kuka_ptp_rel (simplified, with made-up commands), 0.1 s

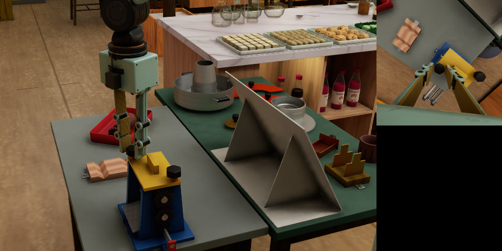R joints 40 35 109 0 36 -71, 578 -466 202, 0 0 -100, -51 86 1, 41. Torso joints 160. Base. Camera 811 558 756, -31 -85 -43, -94 34 1

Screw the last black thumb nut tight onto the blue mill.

PTP_REL {A1 -0.02, A2 0.00, A3 -0.01, A4 -0.07, A5 0.02, A6 -8.62}
